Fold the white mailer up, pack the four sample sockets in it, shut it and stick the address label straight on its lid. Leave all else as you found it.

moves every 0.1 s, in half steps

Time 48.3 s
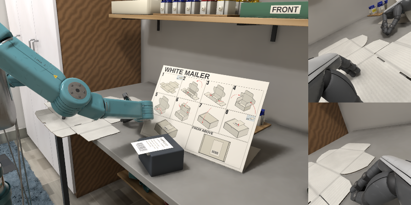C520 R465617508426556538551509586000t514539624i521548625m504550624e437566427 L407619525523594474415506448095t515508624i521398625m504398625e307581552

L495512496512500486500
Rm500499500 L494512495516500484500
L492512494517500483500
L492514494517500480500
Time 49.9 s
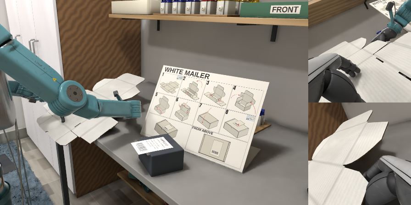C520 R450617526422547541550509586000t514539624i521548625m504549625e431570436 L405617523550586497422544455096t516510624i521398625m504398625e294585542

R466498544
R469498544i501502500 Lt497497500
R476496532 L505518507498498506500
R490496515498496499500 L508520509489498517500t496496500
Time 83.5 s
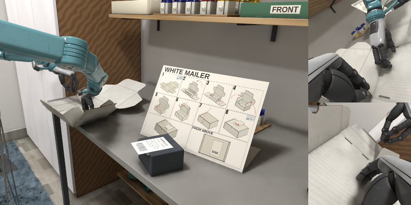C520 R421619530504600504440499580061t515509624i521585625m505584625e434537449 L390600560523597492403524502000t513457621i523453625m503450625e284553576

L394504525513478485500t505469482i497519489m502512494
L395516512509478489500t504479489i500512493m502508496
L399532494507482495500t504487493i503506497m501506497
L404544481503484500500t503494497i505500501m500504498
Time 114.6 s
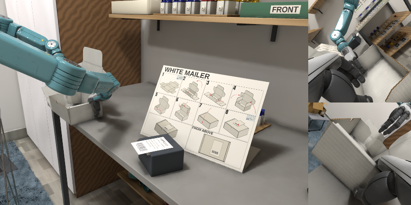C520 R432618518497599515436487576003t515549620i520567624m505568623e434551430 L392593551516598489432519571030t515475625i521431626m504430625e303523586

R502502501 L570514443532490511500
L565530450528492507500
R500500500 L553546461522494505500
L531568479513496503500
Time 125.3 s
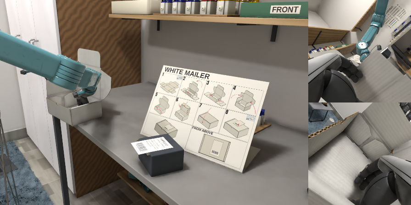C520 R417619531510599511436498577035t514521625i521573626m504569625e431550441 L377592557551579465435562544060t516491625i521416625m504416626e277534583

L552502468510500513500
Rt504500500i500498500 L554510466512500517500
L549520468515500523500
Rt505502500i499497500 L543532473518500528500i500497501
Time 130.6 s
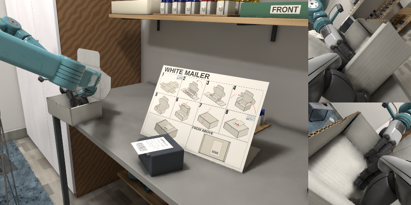C520 R418619531510599510436498577029t515525624i521568625m504569625e431550442 L391618557517599499427513568013t515466622i521438624m504437624e314527583

Lt503477491i500514495m500506498
Lt503476490i499514495
Rt499495501 Lt503475490m500505499
Lt503476490i499511496m500504499
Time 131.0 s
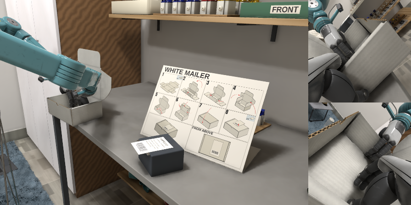C520 R418619531510599510436499577031t514524625i521569625m504569625e431550442 L391618557517599499427513567004t515462622i521443623m504442623e314528583

Lt503475489i500513495m500505498
Rt500497500i500505501 Lt504474488i500515495m500507498
Lt504473487i499515494
Rt501497500 Lt504472486i498515493m500507497
Rt501498501 Lt504470485i498516493
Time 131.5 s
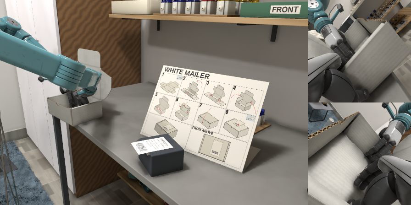C520 R418619531510599510436498577031t514523624i521568625m504569625e431550441 L391618557517599499427513568004t515462622i521444624m504443623e314527583

Lm501507496
Lt504469484i499517492m501508496
Rt502498501i500506501 Lt504468483
hold
Lt505467482i501519491m500509496
R501520496500502500500t502498500 L508498499498502499500t506466481m500509495
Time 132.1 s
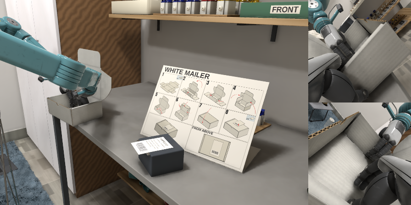C520 R418619531510599510436499577031t514524625i521569625m504569625e431550441 L391618557517599499428513568003t514462622i516444623m504443623e314527583

R501520496500506500500 L512498505498506499500t506465480i502520490m501510495e500514497
R499520494499510502500 L516498508500510500500e504516495
R499520494499512502500 L516498508500512500500e511512493
R498520493499512502500t504500501i501506502 L518498510500512500500i498519491
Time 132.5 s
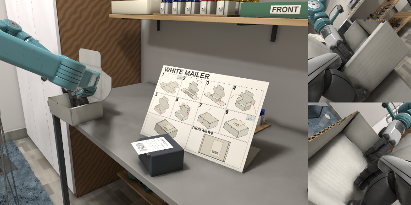C520 R418619531510599510442498581031t513523624i521569625m504569625e431550441 L393618559517599497433513573003t517461622i523444624m505443623e314530582

R497520495497512500500 L518500510500512500500
R497520495497510500500t505500501 L515500507500510500500
Rt506500500 L509500505t499466481i491517492
Rt506501500
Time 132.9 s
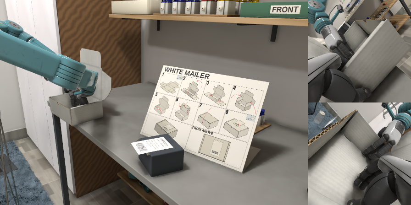C520 R418619531511599510446498584031t514523625i521568626m504569625e431550440 L394618560516599496436513576003t519461622i524443624m505444623e317532581

Ri501507501 Lt499465480i493518491
Lt501466481i498520490
Rt505501500 L507498501500500497500t502469484
Ri501507501 L506498499507498488500t501475488i501515493m500507496
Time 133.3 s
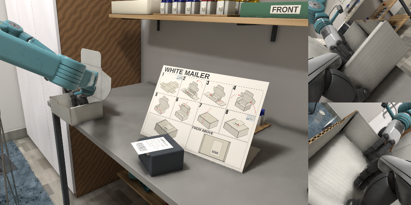C520 R418619531511599510446498584031t515524624i521569626m504569625e432550440 L395618560517598497437514576003t518461622i524444624m505443623e317532581

Rt505501500 L501500496515494479500t499479491i497511495m500506497
L499498494519494474500t497481492i497509496m500505497
L499498494518494471500t497483493i498508497m500505497
L500498497520496470500t498485494i499507497m500505497
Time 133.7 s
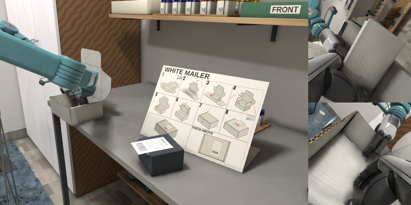C520 R418619531511599510446498584031t515524624i521569626m504569625e432550440 L394618560535593510436515575004t516462623i521443624m504442623e309532583

Ri501507500 L500496497518498468500t498486495i500506498
Rt506501500 L500494497518502468500m500505497
L500494497518504468500i500505499
Ri501505501 L500496497518504468500t498484494i499506498
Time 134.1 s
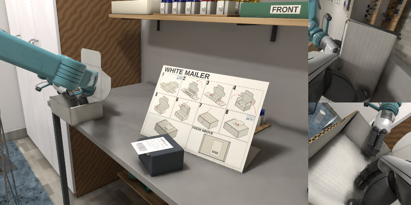C520 R418619531511599509446498584032t515524624i521572625m504569625e432550440 L394617560553582521441519578005t517463623i521444624m504443623e299539583

L498500499517506470500i499505498m500505498
Ri501503501 L496504499515506479500
L496508499510504488500t495484494i500503499
Ri500502501 Lt495483494
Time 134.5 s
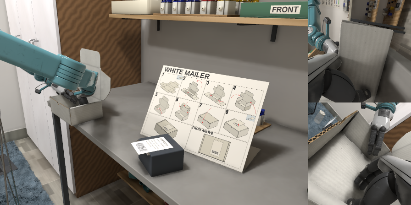C520 R418619531511599510446498584032t515524624i522572625m504569625e431550440 L395615560560576525443519580006t518464624i521443624m504443623e293546581

Rt506501501i500501501
hold
Ri500501501 L498512496t494487495
Ri500500501 L501520498i500503499
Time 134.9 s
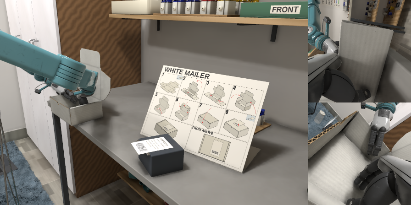C520 R418619531511599509446498584031t515524625i521571626m504569625e431550440 L395615560560576525442519579005t517463624i521443624m504443623e293545581

L504526501t494488495
L505530504t500487496i499507498m500502500
Ri501500500 L506532505
Rt505501499i500500499 L506532505t500488496
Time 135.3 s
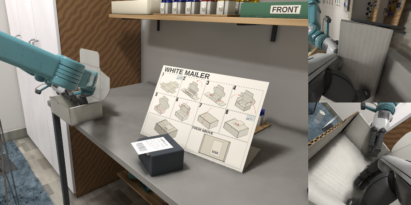C520 R418619531511599510446498584031t515524625i521571626m504569625e431550440 L395616560560576525442520579005t518463624i521444625m504442624e293547580

Ri500499499
hold
Ri501498500
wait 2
Rt505496500i501503500m500505500 L510516498508504499500t499484494i500508496m500503498
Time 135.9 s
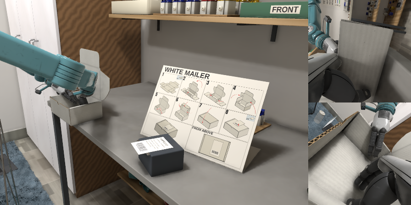C520 R418619531511599510446498584032t516524624i521571625m504570625e431550440 L395616561560576525442520579005t518463623i521443625m504442624e293547580

Rt505495500i501504500 L509504495509502508500t501472487i499517492m500508496
L511500493511498509500t503464480i499523488m501512495
R498514493t504495501i501506500 L511500493511494509500t504464479m501511495
R498490490t503495501i501507501 L506500492510490510500t504463479i500524488m501511495
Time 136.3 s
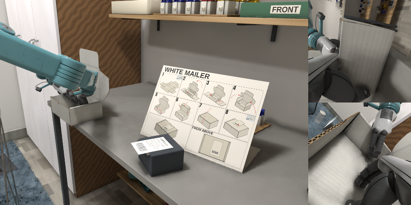C520 R418619531511599509446499584038t517520624i522572625m504574625e432550440 L396616560552579531439510578003t517461623i520444624m505443624e304534584

R496460492i501507501 L505500494508490512500
R497418495t499498501i500502501 L500502500505492509500
R492394491500502500500t497501500i499498500e531446481 Lt503464479
R497388479497506497500t496502500e532438477
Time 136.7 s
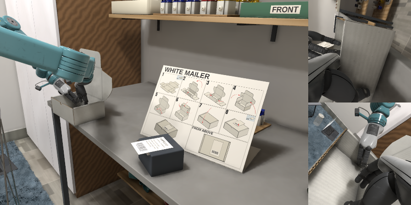C520 R417602529512599508447499585043t517518625i521576626m504574625e436543437 L396616560547581536435504576003t518461623i521443624m505443624e312526583

R508394465494510495500e528436469
R526404449489518488500
R540416435484526485500
R548424428483530483500
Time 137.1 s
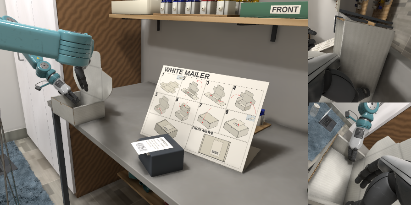C520 R423582517521598498460510591041t515519624i521575625m504574625e441530429 L396616560547581536435504576003t518461623i521443624m505443624e312526583

R551428428484530482500
R553434435482530480500
R554440444481530482500
R558450454481530482500
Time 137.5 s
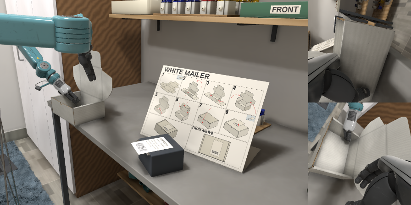C520 R434568503531593481483525595041t515519624i521575625m504574625e443520421 L396616560547581536435504576003t518461623i521443624m505443624e312526583

R561458460481530482500
R564464467482530480500e501464506
R565468471484530482500
R564470475484530482500
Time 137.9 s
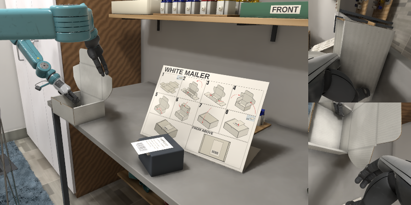C520 R448561496537585463508537593041t515519624i521575625m504574625e444513421 L396616560547581536435504576003t518461623i521443624m505443624e312526583

R566472476482530480500
R566472476482530480500
R567474475482530480500
R566472476484530482500
